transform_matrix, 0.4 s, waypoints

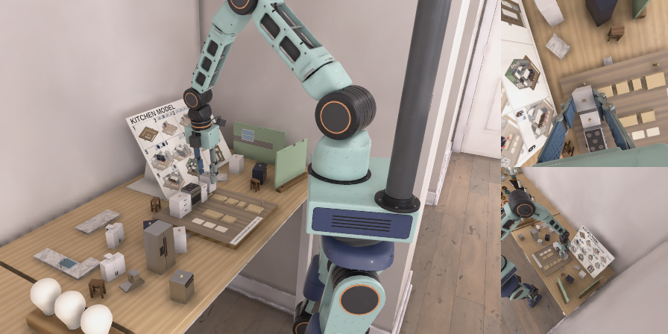R 430 -281 85, -4 -13 -99, -93 36 -1, 39. Base. Camera 117 888 662, 13 -90 -41, -99 -15 1
matrix: -0.358 -0.933 -0.040 0.430 -0.924 0.360 -0.128 -0.281 0.134 -0.009 -0.991 0.085; gripper: 0.039
base: 0.000 0.000 0.000

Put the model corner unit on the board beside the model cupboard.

matrix: -0.357 -0.933 -0.039 0.431 -0.924 0.359 -0.128 -0.277 0.133 -0.010 -0.991 0.085; gripper: 0.033
